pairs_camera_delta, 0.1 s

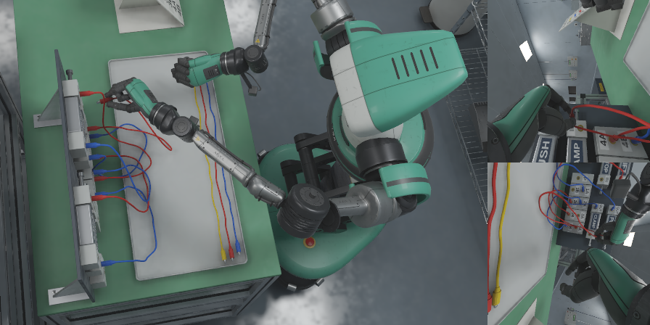R -172 -254 1654, -71 -35 61, -66 63 -40, 9, tips 15 30 124, 16 64 125, 6 44 75, -10 40 66, -21 39 60. L -325 -154 1512, -92 14 36, 16 99 3, 0, tips 14 -37 125, 16 -59 126, 7 -45 65, -10 -42 58, -22 -41 53. Base. Camera 1592, 13 -36 -93

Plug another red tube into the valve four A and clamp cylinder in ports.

R: position x=+11 y=-14 z=+23 rotation rx=-0.6 ry=+4.1 rz=+8.7 thumb thumb_x=+0 thumb_y=+0 thumb_z=+0 index index_x=+0 index_y=+0 index_z=+0 middle middle_x=+0 middle_y=+0 middle_z=+0 little little_x=+0 little_y=+0 little_z=+0 | L: position x=-11 y=+4 z=+0 rotation rx=+0.0 ry=-0.1 rz=+0.1 grip=+1 thumb thumb_x=+2 thumb_y=-9 thumb_z=-3 index index_x=+1 index_y=+8 index_z=-2 middle middle_x=+0 middle_y=+0 middle_z=+0 ring ring_x=+0 ring_y=+0 ring_z=+1 little little_x=+0 little_y=+0 little_z=+0 | base forward=+0 left=+0 turn_left=+0.0
